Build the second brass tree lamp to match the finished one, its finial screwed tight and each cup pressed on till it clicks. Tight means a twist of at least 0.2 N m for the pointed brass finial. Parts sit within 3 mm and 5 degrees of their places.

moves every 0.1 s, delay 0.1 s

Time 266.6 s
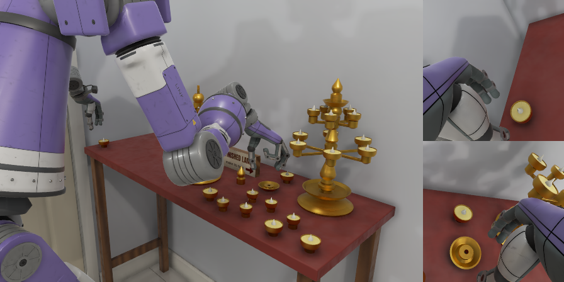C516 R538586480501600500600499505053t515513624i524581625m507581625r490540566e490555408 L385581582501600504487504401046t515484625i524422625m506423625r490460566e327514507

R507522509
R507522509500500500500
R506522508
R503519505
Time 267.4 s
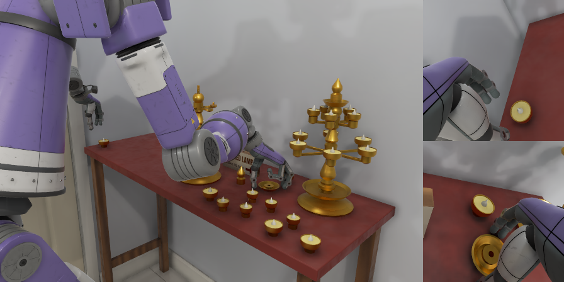C516 R542602486500600500600500505073t515503624i524591625m507591625r490540566e489555414 L385581582501600504487504401046t515484625i524422625m506423625r490460566e327514507

hold
Rt500506500i500494500m500494500
Ri500489500m500489500
Rt500506500i500495500
Rt500505500i500495500m500495500
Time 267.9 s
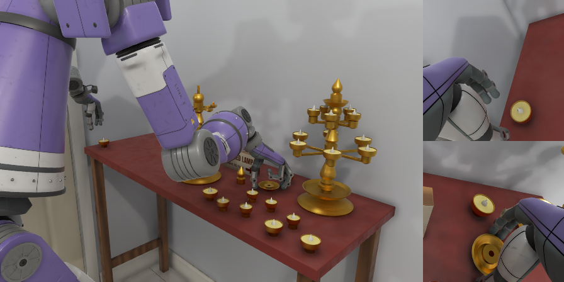C516 R542602486500600500600500504064t515507624i524586625m507586625r490540566e489555413 L385581582501600504487504401046t515484625i524422625m506423625r490460566e327514507

Rt500505500m500498500
Rt500500501i499500500m499500500
Rt500504500i499499500m500498500r500500499
Rr500500497
Ri500498500
Rt500504500i500497500m500496500r500500497
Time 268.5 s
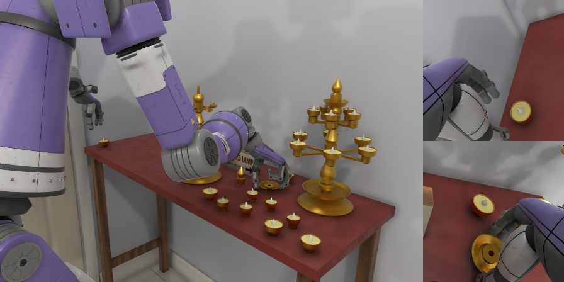C516 R542602486500600500600500504055t515511625i523582625m506581625r490540565e489555413 L385581582501600504487504401046t515484625i524422625m506423625r490460566e327514507

Rt500504500r500500497
Rt500505500i500497500
Rr500501498
hold
Rm500497499
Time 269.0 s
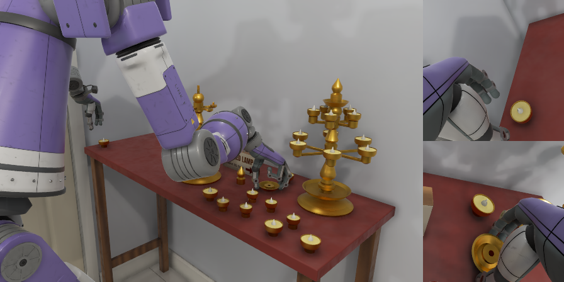C516 R542602486500600500600500504054t515511625i524581625m506580626r490541560e489555413 L385581582501600504487504401046t515484625i524422625m506423625r490460566e327514507

hold
hold
hold
R500498500
R500494500
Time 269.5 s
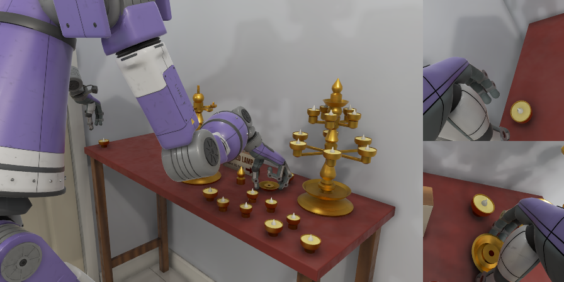C516 R542602486500600500600500504054t515511625i524580625m506580625r490541560e489555413 L385581583501600504487504401046t515484625i524422625m506423625r490460566e327514507

R500490500
R500487500
R500488500e505498499
hold
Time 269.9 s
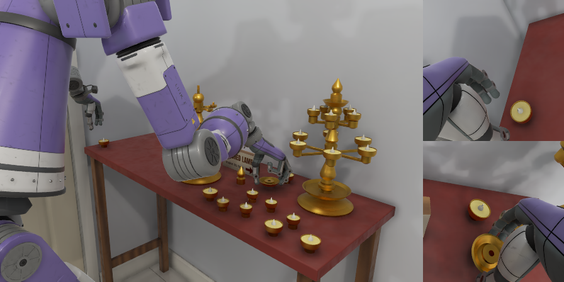C516 R542598486500600500600500504054t515511625i524580625m506579625r490541560e489555413 L385581583501600504487504401046t515484625i524422625m506423625r490460566e327514507

hold
R500500500
hold
R499494504500498500500
R498484510500494500500
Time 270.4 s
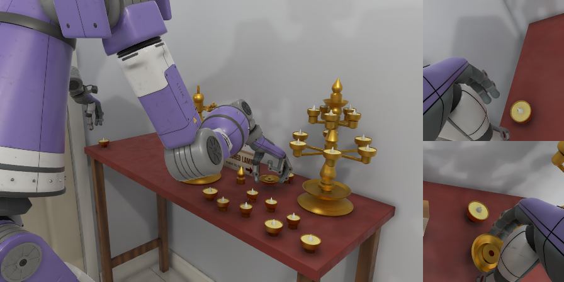C516 R542597486500600500600500504054t515511625i524580625m506579625r490541560e490554413 L385581583501600504487504401046t515484625i524422625m506423625r490460566e327514507

R496471517500490500500
R494462523500487500500
R493456527500485500500
R491452528500483500500
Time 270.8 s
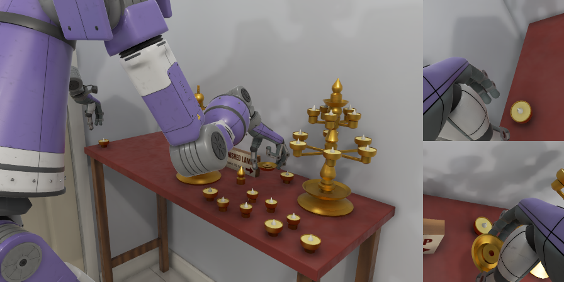C516 R540586492501600500598499518054t515511625i524580625m506579625r490541560e493553416 L385581582501600504487504401046t515484625i524422625m506423625r490460566e327514507

R490450527500482500500e518486520
R489450525500483501500e518484521
R487449524500483501500
R485451522500483500500
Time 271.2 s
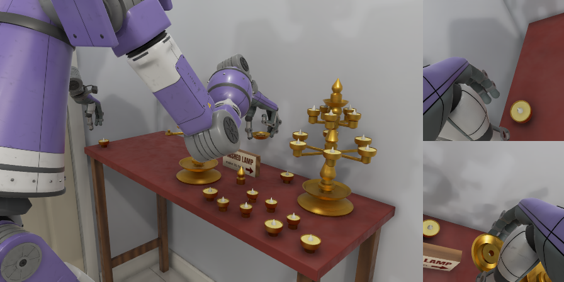C516 R536565504500600500591499542054t515511625i524580625m506579625r490541560e500547425 L385581582501600504487504401046t515484625i524422625m506423625r490460566e327514507

R482450522500482500500
R480451519500483501500t501505500
R477450517500483501500
R474453514500483500500
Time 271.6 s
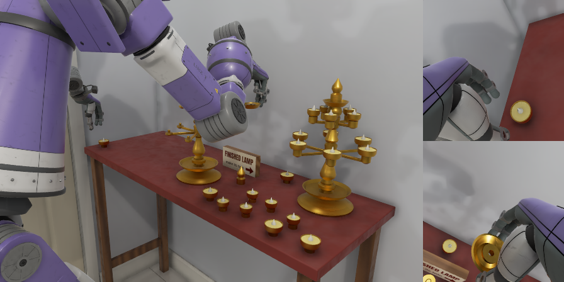C516 R529544513500600500577500564054t515511625i524580625m506579625r490541560e505539436 L385581583501600504487504401046t515484625i524422625m506423625r490460566e327514507

R468457510500483500500
R461461504500483500500
R456471498501483501500e506486510
R450483491500482501500e517486497
